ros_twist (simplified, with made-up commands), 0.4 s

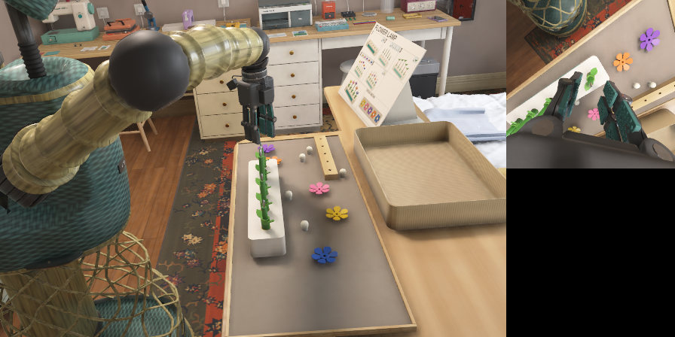R 587 -5 163, 0 1 -100, 76 65 0, 39. Base. Camera 616 -1110 673, -4 87 -49, 100 0 -9

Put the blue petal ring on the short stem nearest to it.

twist: {linear: {x: 0.025, y: -0.074, z: 0.183}, angular: {x: 0.00, y: -0.02, z: 0.51}}
gripper: {position: 0.046}
cmd_vel: {linear: {x: 0.000, y: 0.000}, angular: {z: 0.000}}
